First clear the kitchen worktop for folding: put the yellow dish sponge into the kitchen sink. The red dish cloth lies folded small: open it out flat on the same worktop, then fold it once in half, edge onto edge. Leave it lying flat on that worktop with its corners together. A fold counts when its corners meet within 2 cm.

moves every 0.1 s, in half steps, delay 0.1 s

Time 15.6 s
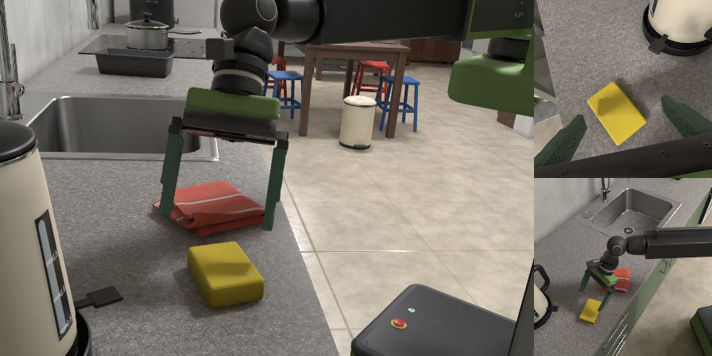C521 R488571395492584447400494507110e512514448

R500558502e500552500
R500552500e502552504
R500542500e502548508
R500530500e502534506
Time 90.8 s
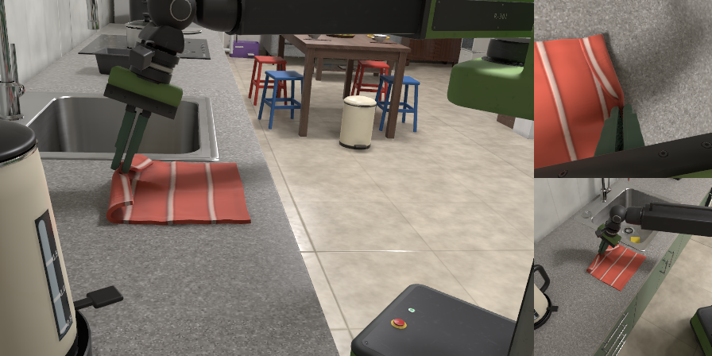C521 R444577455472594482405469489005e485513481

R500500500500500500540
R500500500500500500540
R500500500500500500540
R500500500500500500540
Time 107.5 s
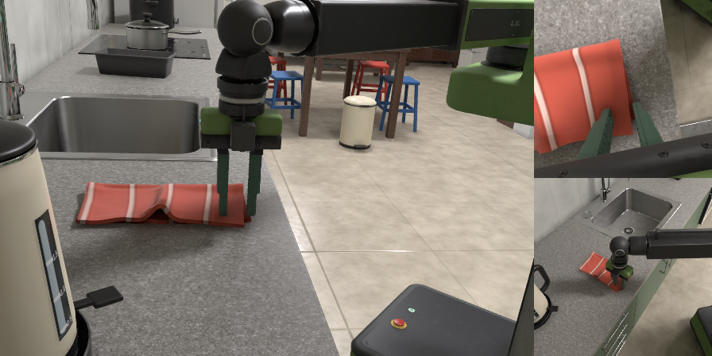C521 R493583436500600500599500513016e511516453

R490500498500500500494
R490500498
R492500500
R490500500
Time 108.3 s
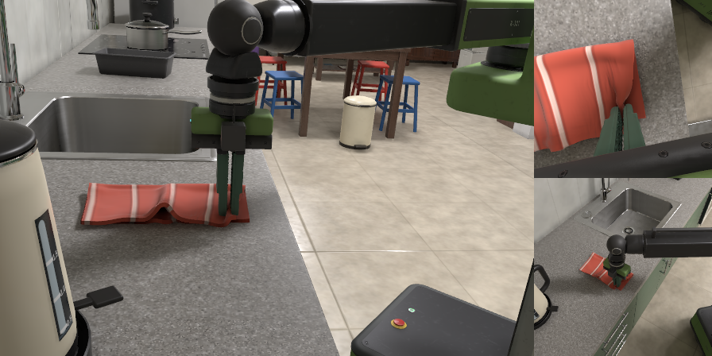C521 R490583436500600500599500513006e508516452

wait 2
R500496500
R500486500e500486500
R500476500e500476500
R500474500e500474500
hold
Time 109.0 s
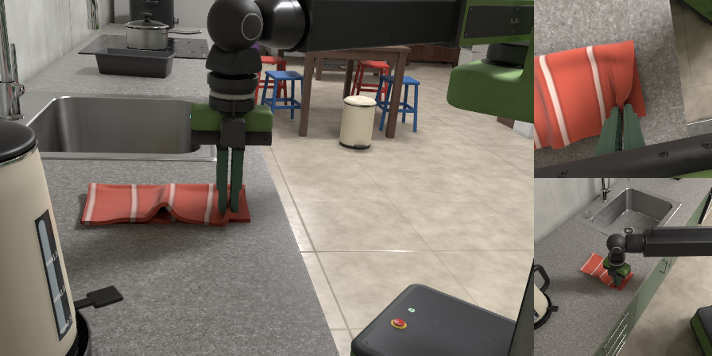C521 R490581435500600500599500513006e508513452

hold
hold
hold
R500500500498500500500
R500498502492500500500
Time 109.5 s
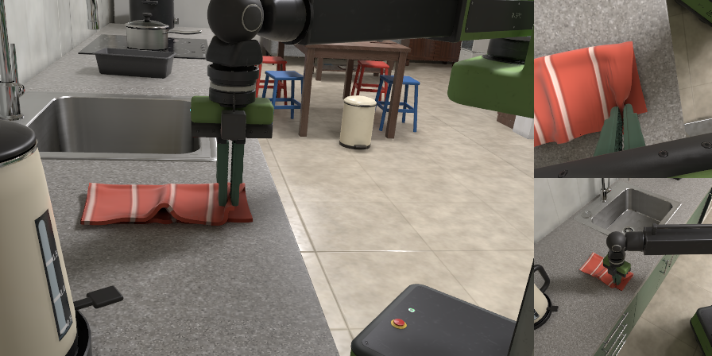C521 R490579435500600500599500513006e508512452

R498498504486500498500
R498496508478500496500
R498492510470500496500
R498486514462500496500
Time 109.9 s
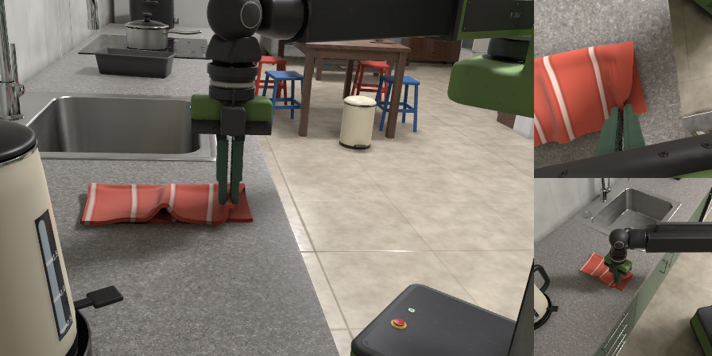C521 R489579436502600490599500513006e507512461

R498480518458500496500
R496474522460500494500
R496472526464500494500
R496474526472500496500
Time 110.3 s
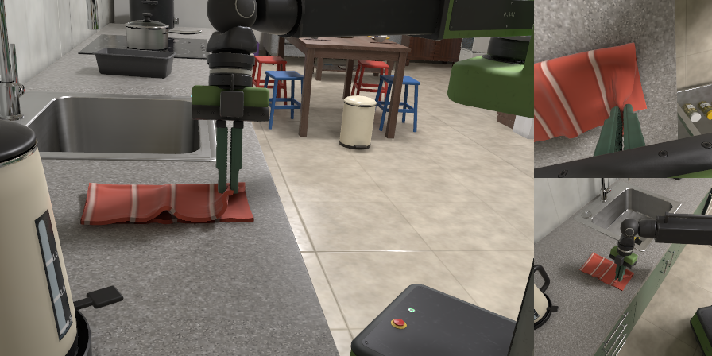C521 R489575440504594466599500513006e506512479

R498480524480500498500
R496488516488500498500
hold
hold
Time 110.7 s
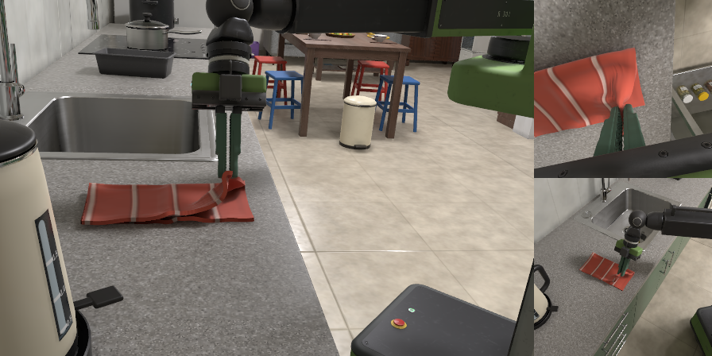C521 R488572443506589455599500513006e505512487

R500500502
hold
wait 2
R502504506504500500500
R504508510508500502500
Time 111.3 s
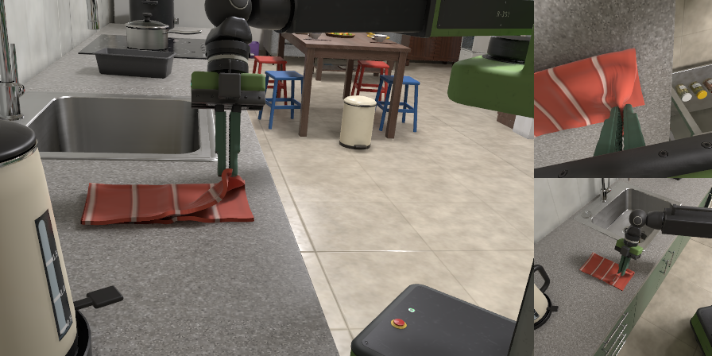C521 R488572444506589455599500513006e505512487

R506516504516500502500
R508520494522500504500
R508524484528500504500
R510524482532500504500
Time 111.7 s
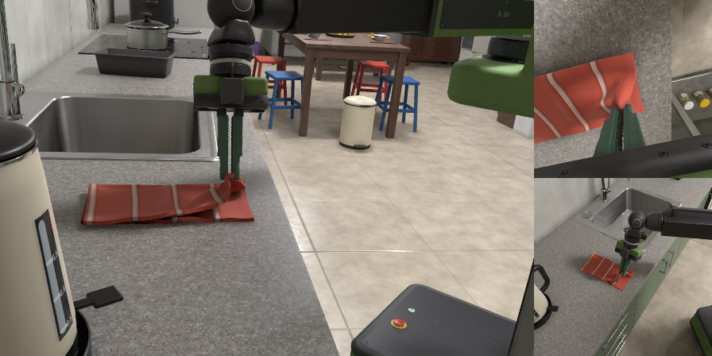C521 R490575444505593465599500513006e507512480

R508522486534500504500
R508518488534500504500
R506512490532500506500
R504506492528500506500
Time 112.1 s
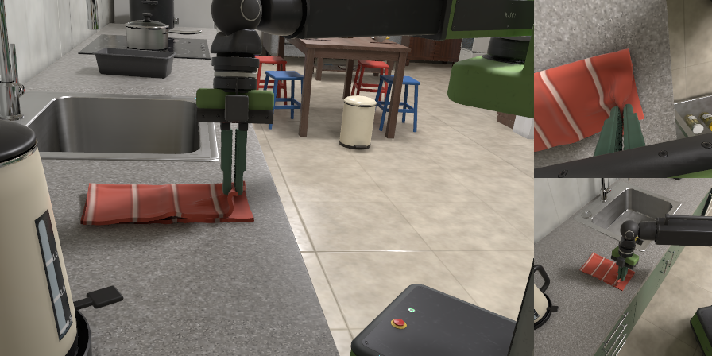C521 R491579441502599485599500513006e509512465

R504502494524500504500
R502500498518500502500
hold
R500500500
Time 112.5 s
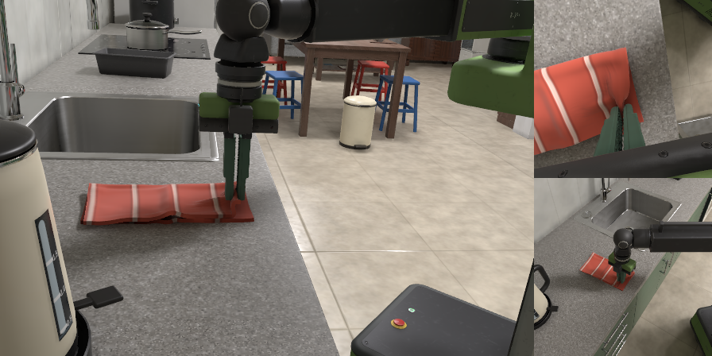C521 R492579440500600499599500513006e510512457

R500500500
hold
hold
R500500500500500500540
R500500500500500500540
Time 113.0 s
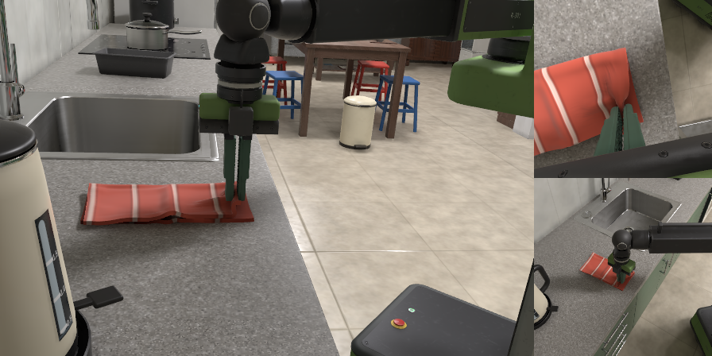C521 R492579440500600500599500513007e510512457

R500500500500500500540
R500500500500500500530
hold
hold
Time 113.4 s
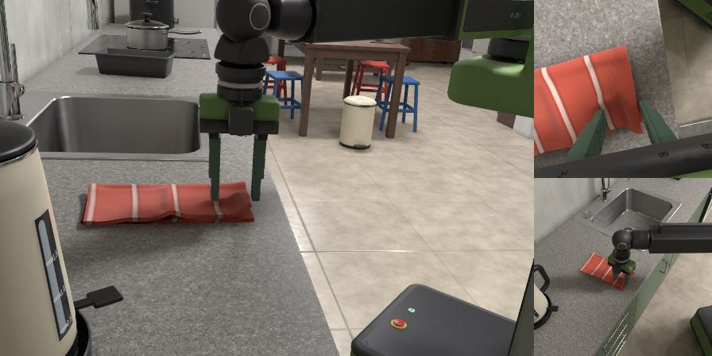C521 R492579440500600500599500513058e510512457

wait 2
R500496500
R500486500e502486498
R500470500e502470498
R500454500e502458500
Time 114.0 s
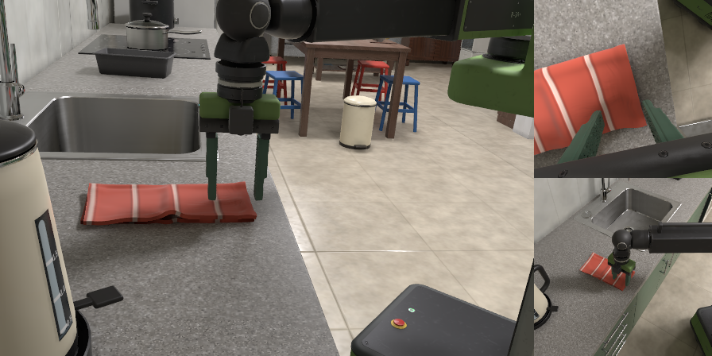C521 R492578440500600500599500513058e510510457

R500440500e500450500
R500432500e502446500
R500432500e502448500
R500432502e502448500
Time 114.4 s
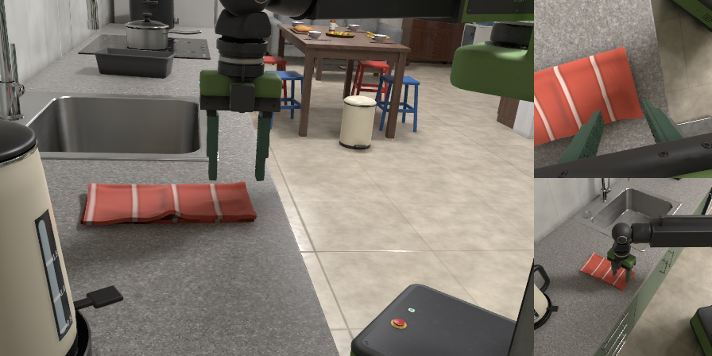C521 R492568440500600500599500513058e510500457

R498434502e500448500
R498434502e500448500
R500436500e500448498
R500440500e502448498
